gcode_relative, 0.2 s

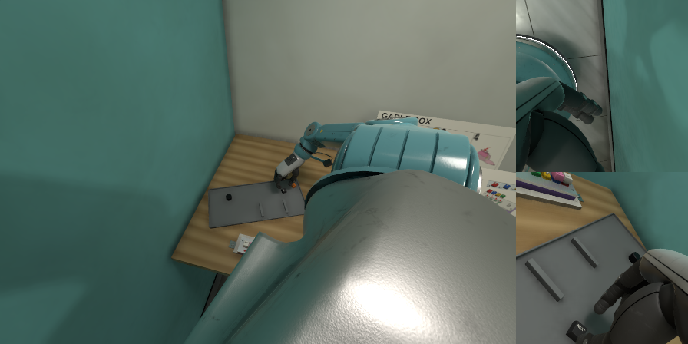R 267 -563 49, 0 0 -100, 62 79 0, 16, tips 15 25 125, 15 68 126, 7 44 74. L 220 240 -21, 80 -56 -24, 21 -11 97, 96, tips 15 12 123, 21 -106 124, 4 -106 125. Base. Head -58 48. Camera 77 -67 696, 36 -57 -74, -85 -53 0

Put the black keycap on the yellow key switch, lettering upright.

T1 G91 G1 X0.1 Y0.0 Z-16.3 A-0.3 B-0.3 C-0.5 S16.0
